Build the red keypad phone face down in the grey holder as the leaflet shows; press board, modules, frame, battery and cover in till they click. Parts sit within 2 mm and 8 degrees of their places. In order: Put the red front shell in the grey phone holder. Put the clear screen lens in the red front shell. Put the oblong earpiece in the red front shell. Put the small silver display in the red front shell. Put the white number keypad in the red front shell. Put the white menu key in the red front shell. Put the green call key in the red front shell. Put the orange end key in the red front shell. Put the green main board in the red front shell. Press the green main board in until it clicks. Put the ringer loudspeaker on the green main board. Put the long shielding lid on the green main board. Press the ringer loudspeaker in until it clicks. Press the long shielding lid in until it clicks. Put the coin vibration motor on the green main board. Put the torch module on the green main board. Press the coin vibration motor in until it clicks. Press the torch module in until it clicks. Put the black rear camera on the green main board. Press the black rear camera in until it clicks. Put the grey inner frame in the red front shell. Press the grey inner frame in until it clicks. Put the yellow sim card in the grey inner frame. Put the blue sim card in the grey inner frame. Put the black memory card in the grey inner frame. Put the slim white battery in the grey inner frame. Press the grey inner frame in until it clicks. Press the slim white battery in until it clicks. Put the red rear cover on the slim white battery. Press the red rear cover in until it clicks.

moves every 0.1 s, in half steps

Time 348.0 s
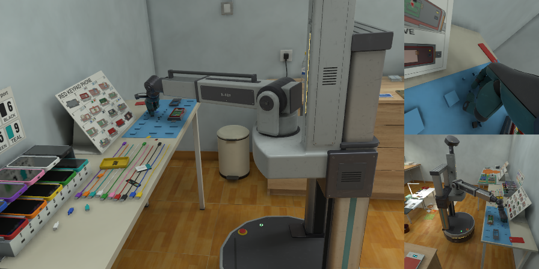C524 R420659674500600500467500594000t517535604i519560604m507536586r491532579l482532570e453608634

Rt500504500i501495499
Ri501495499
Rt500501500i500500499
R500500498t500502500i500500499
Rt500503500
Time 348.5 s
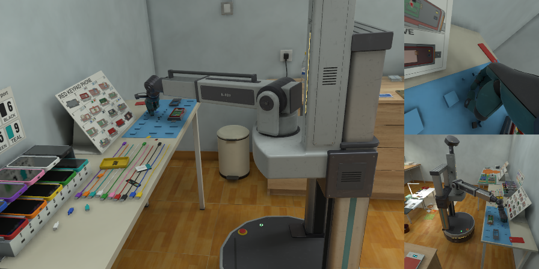C524 R420659674500600500467500594000t518539604i519557603m507536586r491532579l482532570e453608634

Rt500503500
hold
Rt500502500
Rt500498499i500499500
Rt500501497i500497498m500499497r500499496l501500498
Ri500496498m500498496l501499496
Rm500498496r500499496l502499496
Rt500502499i500498499m500498496r500499496l501499496
Rt500501500i500499500m500498496r500499496l501499496
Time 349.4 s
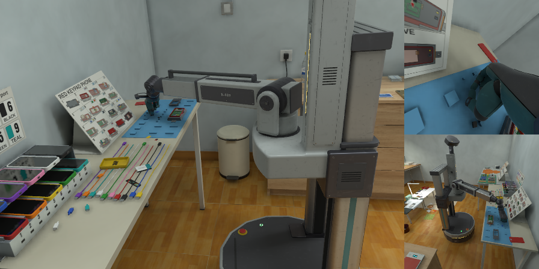C524 R421659674500600500467500594000t517542602i520554602m507534582r491531575l483531566e453608634

Rm500499496r500499496
R500498500r500499496l500500499
hold
hold
hold
R498498500l501501501
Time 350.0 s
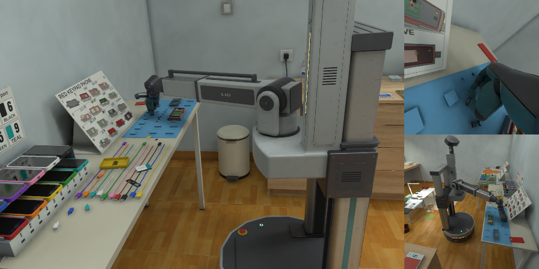C524 R421658674500600500467500594000t517542603i520554602m507533578r492529571l483531562e453607634

hold
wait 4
R498498498
hold
R500498500
hold
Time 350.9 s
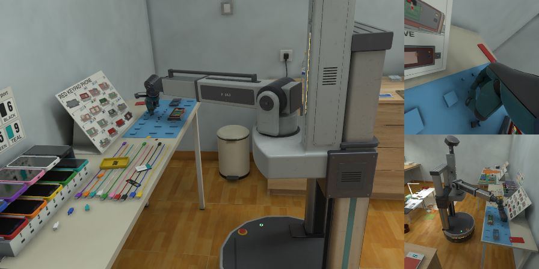C524 R421658674500600500467500594000t517542603i520554602m507533578r492529571l483531563e453607634

hold
R498498500
R500494500
R502492500
R507490503
R515484505
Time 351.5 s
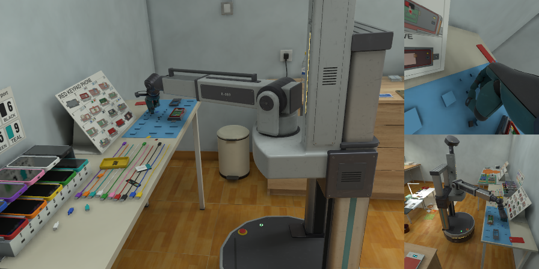C524 R421656674500600500467500594000t517542603i520554602m507533578r492529571l483531563e453605634

R520480506
R513486506
hold
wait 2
Ri500499500m500500501r500500499l501500502
Rt500497501i499503501m500501503r500501503l500500502
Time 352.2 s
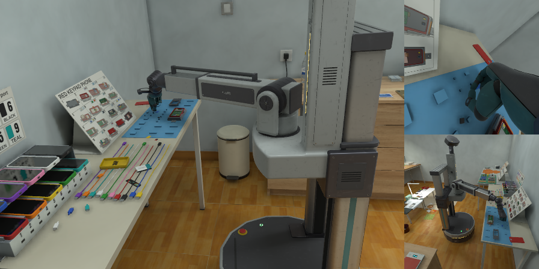C524 R424653675500600500467500594000t517542603i520554603m507533579r492530571l483531563e456603635

Rt500494502i499507502m500501505r500502504
Rt500493501i499507502m500501506r499502504l500500505
Ri499505501m499501505r500501503l500500505
Rt500497500m499501503r500500502
Rm499501502r500500502
Rm500501501l500501502
hold
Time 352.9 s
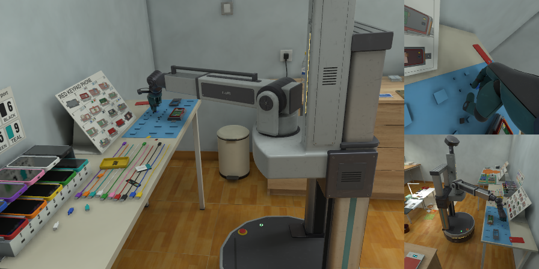C524 R424653675500600500467500594000t517534604i518562604m506536586r491532578l482531569e456603635

hold
R501474494500506500500l500501501
R501452484500516500500l500501501
R503464465500536500500
R506488448502554500500
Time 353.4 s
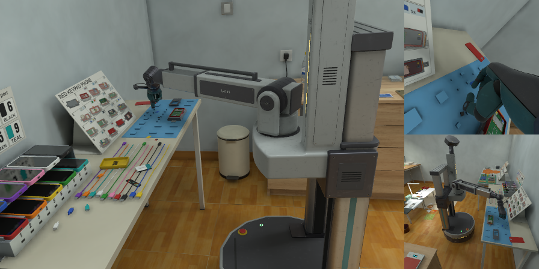C524 R425646670500600500486500599000t517534604i518562604m506536586r491532578l482532570e454597630

R505500440502560500500
R504502438502562500500
R506500438502564498500
R505502440502562498500
R505508442502560498500
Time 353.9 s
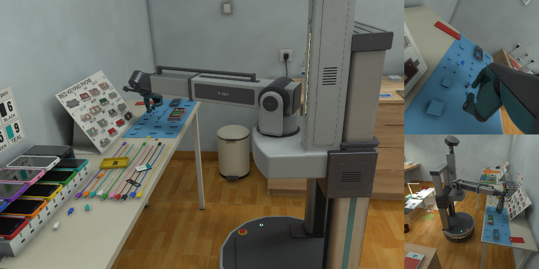C524 R427646653500600503544497590000t517534604i518562604m506536586r491532578l482532570e442598615

R504516446502556498500
R502528467500534498500
R500538488498514498500
R500526498
hold
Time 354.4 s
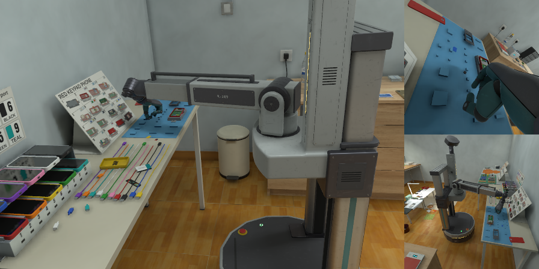C524 R428653647502600503562497578000t517534604i518562604m506536586r491532578l482532570e435603611

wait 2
Rt504501501i499504502m500501501
Rt524513502i497522509m499507514r500501503l500501502
Rt541529496i501551506m497548536r496523531l497506514
Rt543545484i503565492m496586527r491570538l487535532
Rt524552472i507555480m499597500r492594518l480572520
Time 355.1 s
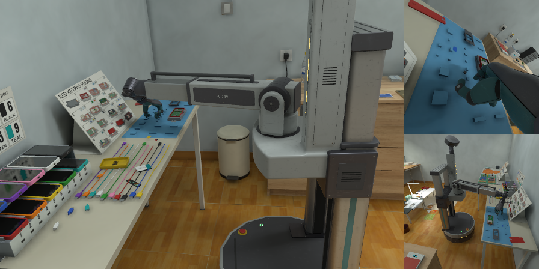C524 R428653647502600502562497578019t557558603i518608612m503577621r488553608l479540586e435603611

Rt500546471i508528484m501567482r495587486l481579497
Rt487530479i507510492l487551485
Rt489512492i504501500m501508494r500516489
Rt496498505i503495505m500486510r500497503l499501499
Rt495489512i502484514m500432518r502456522l502481512
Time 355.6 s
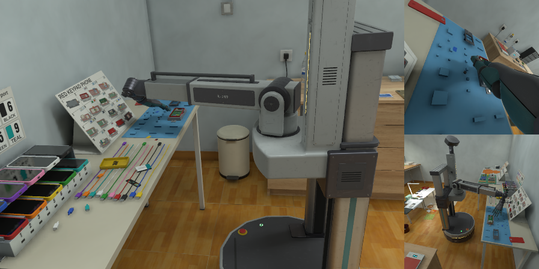C524 R428653647502600502562497578021t558602575i527636597m504641606r483637598l459615587e435603611

Rt487482517i502480516m501396488r506409506l511443513
Rt476480515i502484511m501406460r508400471l519423489
Rt476488508m501448452r508431451l518436471
Rt484495501i500495503l514467465
Rt492494498i500495503m500497490l507491483
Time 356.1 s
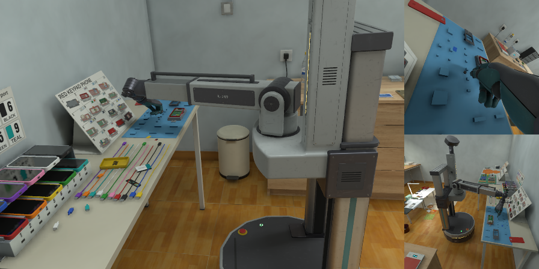C524 R428653647502600502562497578000t531587597i529615613m505529577r491527574l479532574e435603611

Rt502492497m500500497r500498495
R498508502t501498499i500497501r500499498l501499497
R497522505500498498500t500497499m500500499
R497526505
R498518502t499498500l501500497
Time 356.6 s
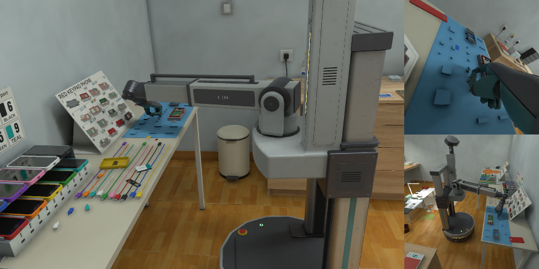C524 R428656648503600502561497579000t533579594i529610615m505529574r492526568l481529567e435606612

R498512502
hold
R496502501
R496502503
R496500503
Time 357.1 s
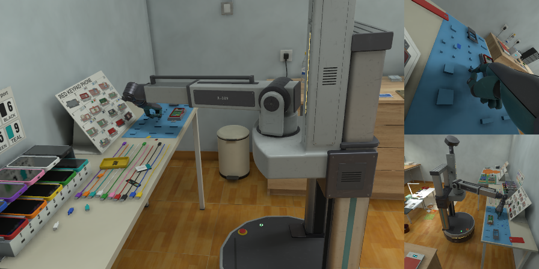C524 R427658648503600502561497579000t532578594i529610615m505529574r492526568l481529565e434608612

R496498503
R494498503
R496498503
R496496503
hold
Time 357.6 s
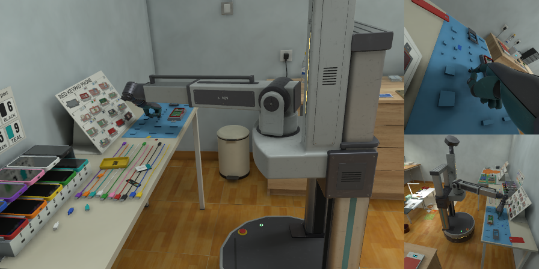C524 R426657649503600502561497579000t532578594i529610615m505529574r492526568l481529565e433607613

R496498503
R496498503
R494498503
R496498501
R496498501
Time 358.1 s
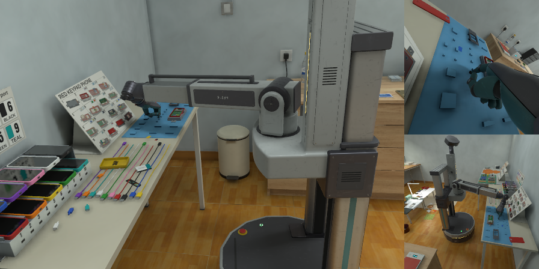C524 R426657650503600502561497579000t532578594i529610615m505529574r492526568l481529565e432607614

R496498503
R496498503
R496498503
R496496503
R498494500
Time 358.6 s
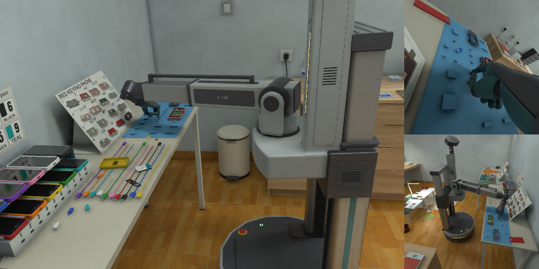C524 R425656650503600502561497579000t532578594i529610615m505529574r492526568l481529565e432606614

R505490495
R512484490
R512486490
R505494495
hold
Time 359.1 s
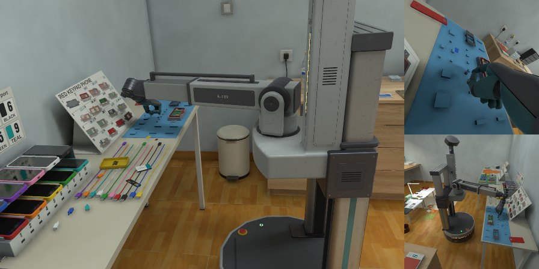C524 R427653649503600502561497579000t532578594i529610615m505529574r492526568l481529565e434604612

hold
R500514498502502500500
R500528498
R500526500
R498516500
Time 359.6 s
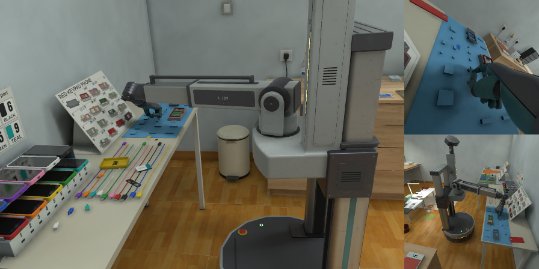C524 R427658649503600503562496578000t532578594i529610615m505529574r492526568l481529565e434608612

R498506500500500502500
hold
R498500502
R495500505
R495500505
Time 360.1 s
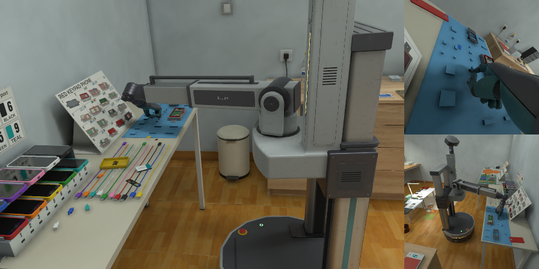C524 R426658649502600503562496578000t532578594i529610615m505529574r492526568l481529565e434608612

R494498503
R494496503
R494496503
R495496505
R495496505
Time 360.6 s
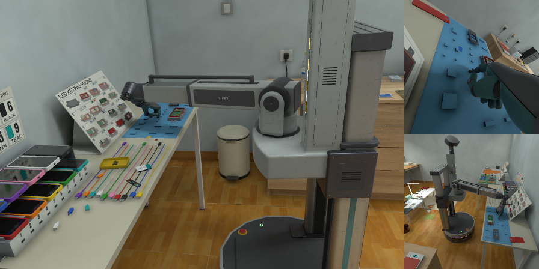C524 R425657650502600503562496578000t532578594i529610615m505529574r492526568l481529565e432607613

R494496503
R494496503
R494498503
R494498503
R496494503
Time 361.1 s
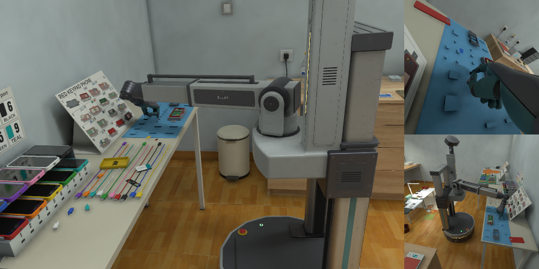C524 R424656651502600503562496578000t532578594i529610615m505529574r492526568l481529565e431607614

R502490500
R509486492
R514484487
R510490490
hold
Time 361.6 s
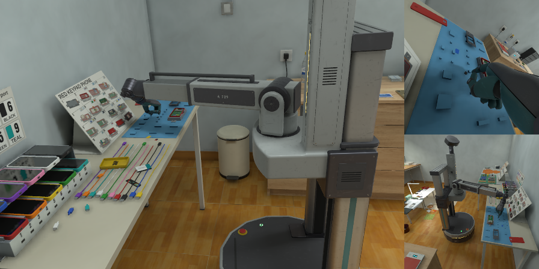C524 R426653649502600503562496578000t532578594i529610615m505529574r492526568l481529565e433604613

hold
hold
R501474504500492500500
R501452508500482500500
R505464517498464500500
R509488525498444498500
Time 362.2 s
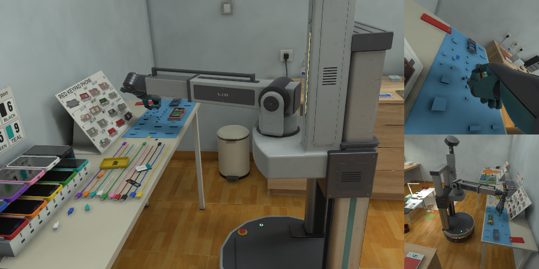C524 R427647651501600503550497587000t532578594i529610615m505529574r492526568l481529565e438598613

R512498528498436500500
R512500528498436500500
R509500527500436502500
R509502527500436502500
R512502528498434500500
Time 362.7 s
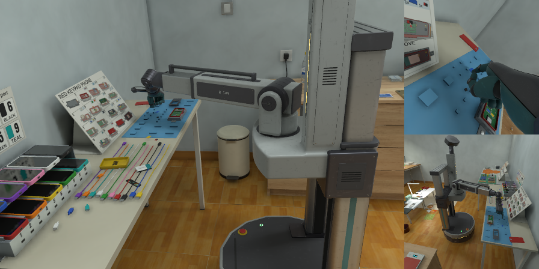C524 R430646659500600502491498600000t532578594i529610615m505529574r492526568l481529565e457598617

R512500528498434500500
R512500528498436500500
R510502529498436500500
R510502529498438500500
R510502529498440502500
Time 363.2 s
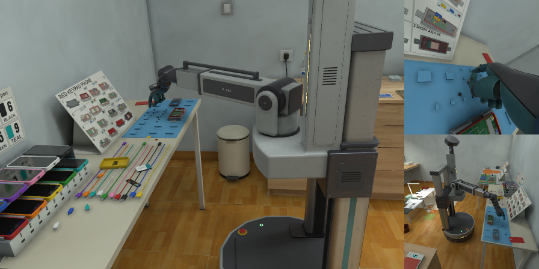C524 R433647666501600500435501576000t532578594i529610615m505529574r492526568l481529565e471597631

R506506521500454502500
R505512513500472500500
R501510506498486500500
hold
hold
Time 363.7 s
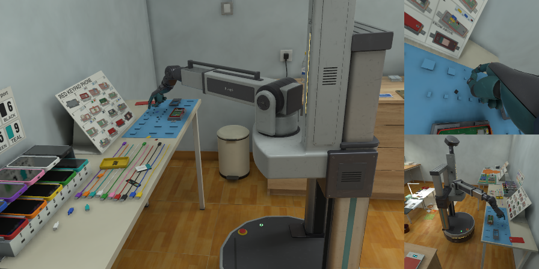C524 R434648670500600500418500557000t532578594i529610615m505529574r492526568l481529565e476599639

hold
Rt500498502i499500500
Rt499483515i496498501m500501502r500501501
Rt494457527i491496502m501503506r500502504l501501501
Rt489429527i491494503m501505509l502501502
Rt488437516i492495502m501503507r499504507
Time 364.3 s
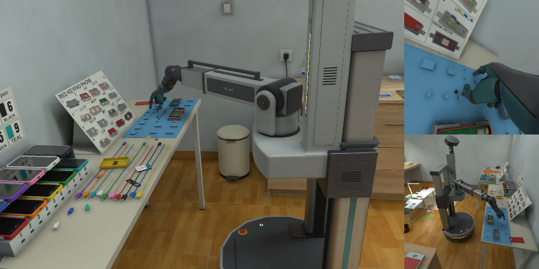C524 R434648670500600499418500558013t528541620i521607617m506531579r492527571l481529565e476599639

Rt487449502i494497501m500504507r499502505l500503505
Rm500503505
Rr500501502l500502503
Rl501501502
R500508498t500503500i500496501r500502501
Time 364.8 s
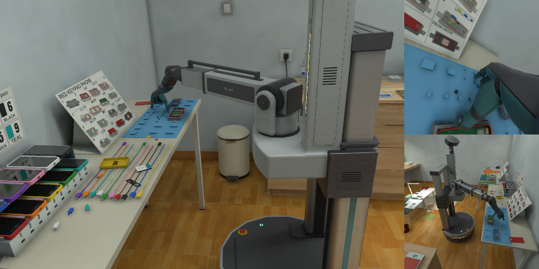C524 R434648670500600499418500558064t515491622i515604618m506536587r491530577l481532570e476599639

R500522498t500508500i500493502r500501501
R498526500t500511500i500491503
Rt500510499i500491503
Rt500510493i500491498
Rt500512487i500491493
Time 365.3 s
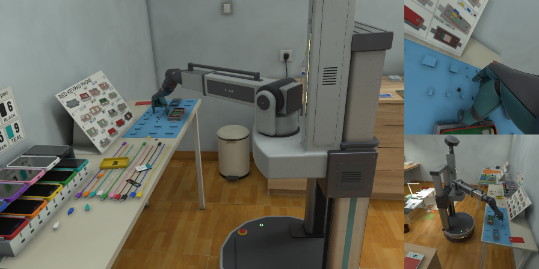C524 R434652670500600499418500558044t515505620i515592622m506536587r492531578l481532571e476602639

Rt500510487i500490488
Rt501509490i501490486
Rt501509494i501490490
Rt502510496i502490495
Rt501511497i501490498
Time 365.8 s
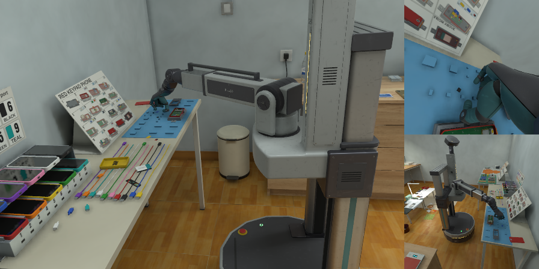C524 R434652670500600499418500558021t517520605i516576606m506536587r492531578l481532571e476602639

Rt501511498i501490499
Rt500510499i501490499
Ri501495500
Ri501495499
Rt500494500i500498499m500500499r500500499l501500499
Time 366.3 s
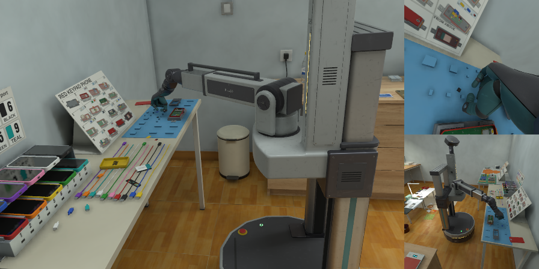C524 R434652670500600499418500558002t517534604i518564605m506536587r492531578l481532571e476602639

Rt500494500i500499500m500501500r499500500l501501500
Rt500498500i500499500r499500500
Rt500503500r499500500
Rt500504500r501500500
Rt500501500i500498500r501500499l501500500
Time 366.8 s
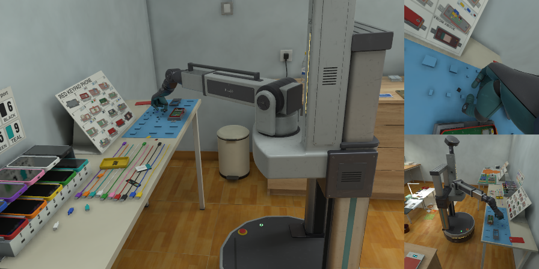C524 R434652670500600499418500558003t517532604i518562605m506537587r491531578l482533570e476602639

Rt501503499i501496498m500499497r501499497l501499498
R495506495500502500500t500502500i500499500m500499500r500500499l501500500
R487518486502506500500i500501500m500500501l500500501
R482526483502508500500
R485524487500506500500
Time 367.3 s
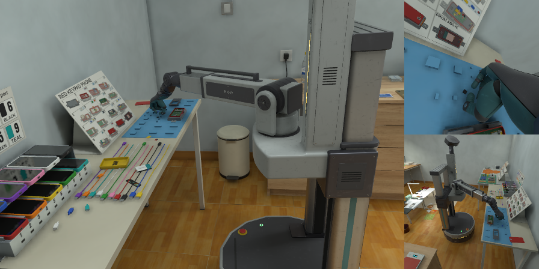C524 R431656667500600500421500561000t517534604i519561604m506536587r492531578l482532570e474605636

R492522491500504500500
R495520497
R498514498
hold
R500502500
Rt500501500i500499500
Rt500505500i500496499
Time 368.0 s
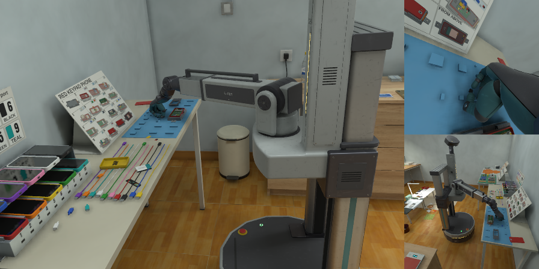C524 R431660666500600500422500562000t517534604i519561604m506537587r492532578l482532570e473608635

hold
Ri500496499
Ri500496499
Rt500501500i500496499
Rt500499500i500500501
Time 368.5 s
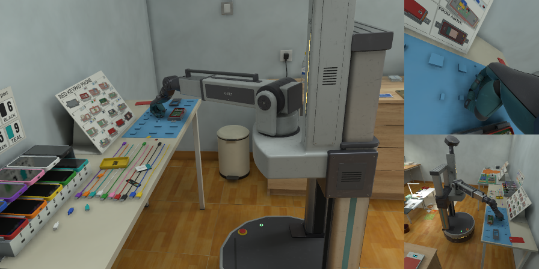C524 R431660666500600500422500562000t517538604i519556603m506537587r492532578l482532570e473608635

Rt501500498i501498499m500499498r500499499l501500499
Rt501502498i501497498m500498496r500499496l502499496
Rt501504498i501496497m500498496
Rm500498496r500499496l502499496
Rt500504498i500496498m500498496r500499496l501499496
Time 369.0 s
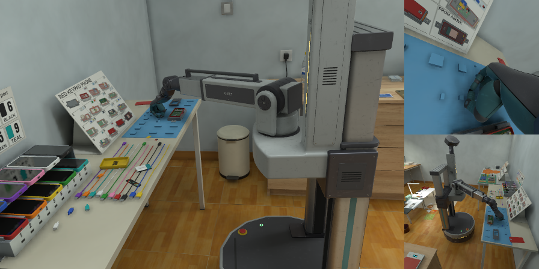C524 R431660666500600500422500562000t518538604i520555603m506534582r492530574l483531566e473608635

Rm500498496r500499496l501499496
Rm500499496r500499496l501500497
Rm500499496r500499496l501500497
Rm500499496r500499496
hold
R498500500m500500497r500500496l500501499
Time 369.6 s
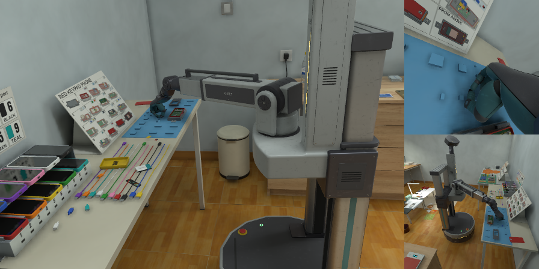C524 R431660666500600500422500562000t518538604i519555603m507532576r492529569l483530560e473608635

hold
hold
Rm500500498r499500497l501500500
hold
R498498500
hold
